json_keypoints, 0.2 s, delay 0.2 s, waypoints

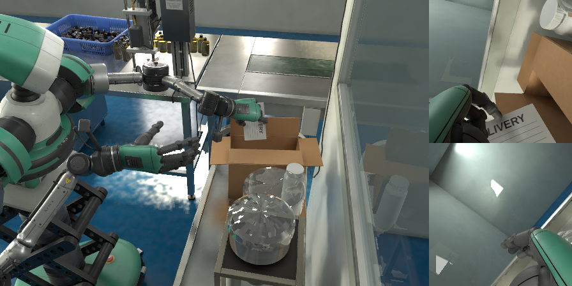R 535 -121 1205, 49 87 5, 87 -50 2, 96, tips 15 -12 123, 21 106 124, 4 106 125, -13 107 122, -28 104 102. L 680 276 986, 12 65 -75, -98 -4 -20, 37, tips 16 -11 124, 15 -82 125, 6 -44 66, -10 -41 59, -21 -40 54. Camera 774 -823 1736, -16 78 -61, 98 20 -1
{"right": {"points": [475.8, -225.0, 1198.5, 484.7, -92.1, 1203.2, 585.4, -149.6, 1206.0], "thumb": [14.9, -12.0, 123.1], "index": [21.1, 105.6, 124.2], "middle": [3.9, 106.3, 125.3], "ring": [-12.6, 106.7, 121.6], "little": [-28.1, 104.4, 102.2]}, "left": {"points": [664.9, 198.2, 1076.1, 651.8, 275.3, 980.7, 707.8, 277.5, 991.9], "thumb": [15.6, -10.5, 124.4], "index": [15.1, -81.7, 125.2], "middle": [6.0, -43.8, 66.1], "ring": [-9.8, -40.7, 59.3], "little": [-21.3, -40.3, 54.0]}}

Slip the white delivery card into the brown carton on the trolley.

{"right": {"points": [475.8, -225.0, 1198.5, 484.7, -92.1, 1203.1, 585.4, -149.6, 1206.0]}, "left": {"points": [666.5, 199.2, 1028.5, 659.9, 276.0, 934.0, 702.2, 277.9, 942.4], "thumb": [15.4, -15.7, 124.1], "index": [15.4, -75.9, 125.0], "middle": [6.0, -43.8, 66.0], "ring": [-9.9, -40.9, 58.9], "little": [-21.1, -40.0, 54.4]}}
